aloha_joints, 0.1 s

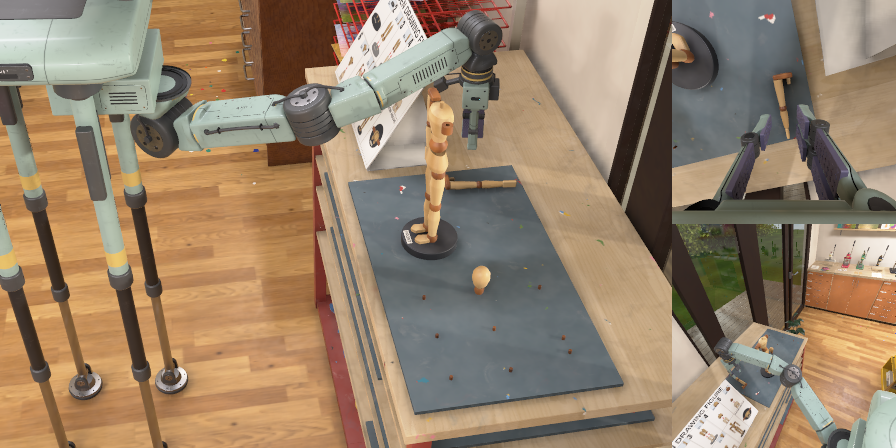R joints 30 108 -80 49 -84 106 -149, 878 -52 147, 5 -1 -100, 17 99 0, 32. Torso joints 618. Base. Camera 511 -1625 1293, 4 75 -66, 100 -5 1
[0.531, 1.880, -1.400, 0.861, -1.464, 1.856, -2.602, 0.27, 0.618, 0.000, 0.000, 0.000]

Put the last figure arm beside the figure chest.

[0.431, 1.827, -1.457, 0.677, -1.510, 1.830, -2.838, 0.27, 0.618, 0.000, 0.000, 0.000]
